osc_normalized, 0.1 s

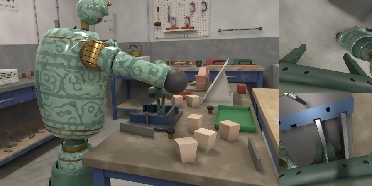R 403 -156 44, 0 0 -100, 71 -71 0, 10. L 335 377 160, 0 -1 -100, -53 -85 0, 110. Base. Camera -157 -1169 368, 40 90 -19, 91 -41 -3

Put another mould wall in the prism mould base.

[0.000, 0.000, 0.000, 0.000, 0.000, 0.000, 1.00, 0.000, 0.000, 0.000, 0.000, 0.000, 0.000, -1.00, 0.000, 0.000, 0.000]
